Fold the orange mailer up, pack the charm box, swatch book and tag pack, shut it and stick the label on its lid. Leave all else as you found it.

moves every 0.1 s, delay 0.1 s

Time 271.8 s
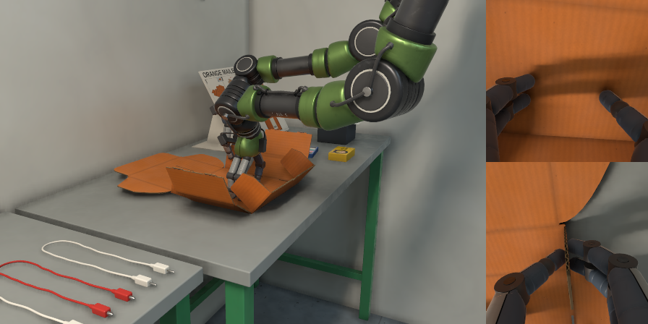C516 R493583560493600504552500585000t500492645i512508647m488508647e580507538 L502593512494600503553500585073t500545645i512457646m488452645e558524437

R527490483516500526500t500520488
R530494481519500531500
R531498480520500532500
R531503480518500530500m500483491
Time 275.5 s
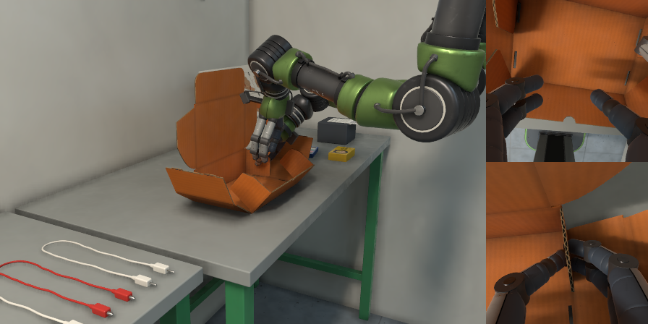C516 R511586549452583530553500585000t500494644i512508647m488509647e627529515 L514568506483598514544494590052t500535645i512466647m488466646e575529421

L569511482523483514500
L556528486519486512500
L540541490514490509500
L522550495508495505500
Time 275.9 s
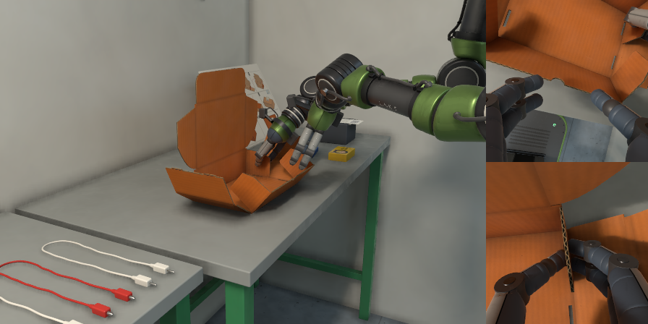C516 R511587549452582530553500585000t500495644i512508646m488509647e626529515 L536571501465588531529478593052t500535645i512466647m488466646e593525394

L510554499
L496541505502499501500
L483521511
L475503515
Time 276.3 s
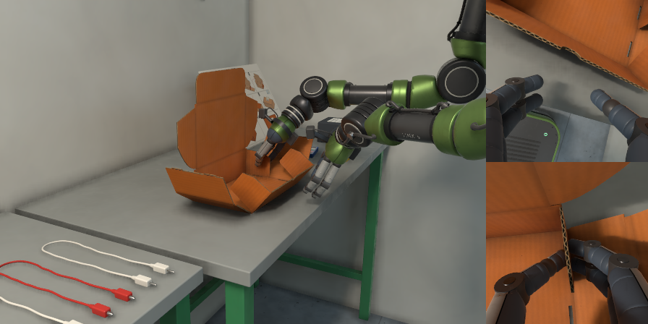C516 R511587549452583530553500585000t500495644i512508646m488509646e626529515 L541587500459584536526473593052t500535645i512466647m488466646e593524388

L472494518
R504517499502499504500 L472489518
R505519498506499511500 L472486517
R505520497509498517500 L479489513
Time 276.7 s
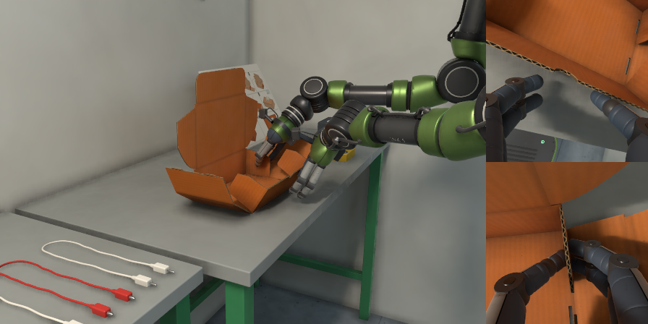C516 R511587549451582530552500585000t500495644i512508646m488509646e627529515 L532587505459584536526473593052t500535645i512466647m488466646e592526396

R505521497511498521500
R505520497512499522500 Lt500501500
R505520498512499522500 L498499501
R505518499509500516500
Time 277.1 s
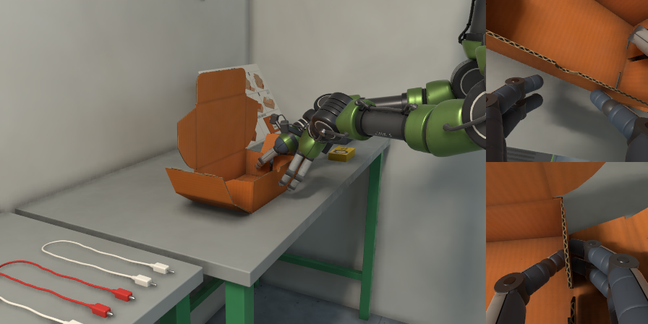C516 R511589548433564538550502586000t500495644i512508647m488509646e634529512 L527584508459584536526473593052t500535645i512466647m488466646e590527400

hold
R505518499
hold
hold
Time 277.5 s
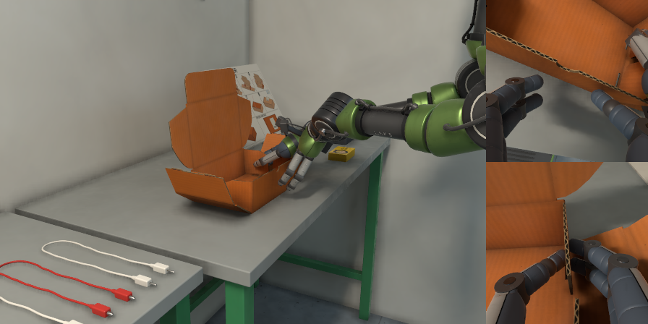C516 R511588549425552542549500587000t500494644i512509648m488508646e636529512 L527584508459584536526473593053t500536645i512466647m488466646e590527400

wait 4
L500500501
hold
hold
hold
R507523498497501500500
